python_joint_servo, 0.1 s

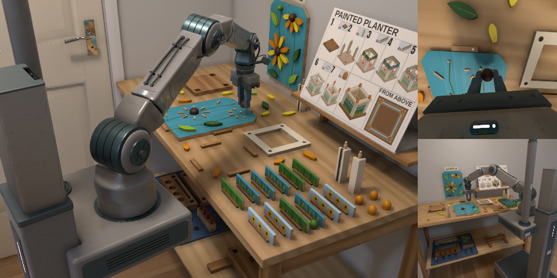R joints -21 56 10 59 -10 65 32, 666 289 66, 1 0 -100, -2 -100 0, 26. Torso joints 469. Base. Camera -302 -877 739, 50 72 -48, 82 -57 -1
arm.servo_j([-0.361, 0.980, 0.179, 1.030, -0.166, 1.136, 0.552])
arm.gripper.move(0.026)
torso.move(0.469)
base.move(0.000, 0.000, 0.000)

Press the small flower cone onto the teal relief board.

arm.servo_j([-0.386, 1.025, 0.178, 0.983, -0.171, 1.137, 0.557])
arm.gripper.move(0.000)
